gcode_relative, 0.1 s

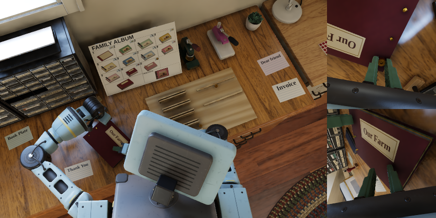R 374 211 51, 25 75 -61, -19 -58 -79, 25. L 526 286 43, 0 0 -100, 61 79 0, 15. Base. Camera 98 0 1435, 32 -1 -95, -4 -100 0

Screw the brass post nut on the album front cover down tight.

T1 G91 G1 X0.0 Y0.0 Z0.0 A0.0 B0.0 C0.0 S25.7
T2 G91 G1 X0.0 Y0.0 Z0.0 A0.0 B0.0 C5.4 S0.0
